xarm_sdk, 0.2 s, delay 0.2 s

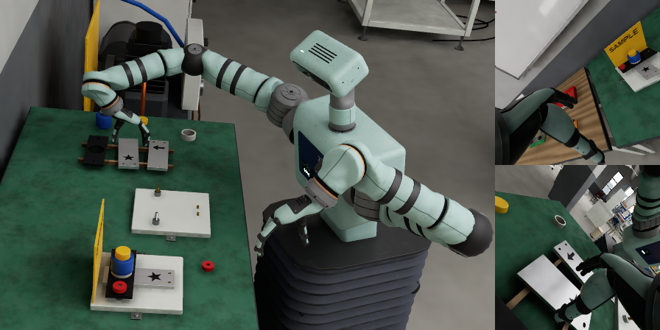R 480 -443 57, 0 0 -100, -96 28 0, 74, tips 13 -4 104, 18 83 106, 3 83 105. L 437 398 292, 0 0 -100, -100 0 0, 81, tips 13 10 103, 18 -89 104, 3 -90 105. Base. Camera 1063 1372 1121, -41 -76 -50, -91 40 13
right.set_servo_cartesian([480.4, -442.9, 56.8, 179.8, 0.1, -106.1])
right.set_gripper_position(781)
right.move_thumb(12.9, -4.0, 104.5)
right.move_index(18.0, 82.6, 105.7)
right.move_middle(3.3, 82.7, 105.3)
left.set_servo_cartesian([437.3, 398.5, 291.7, -179.9, -0.1, -89.9])
left.set_gripper_position(850)
left.move_thumb(12.7, 10.3, 103.3)
left.move_index(17.8, -89.1, 104.3)
left.move_middle(3.4, -89.5, 105.2)
base.move(0.0, 0.0, 0.0)

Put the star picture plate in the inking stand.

right.set_servo_cartesian([481.3, -441.4, 49.2, 179.9, 0.1, -106.2])
right.set_gripper_position(780)
right.move_thumb(13.0, -3.9, 104.5)
right.move_middle(3.3, 82.9, 105.3)
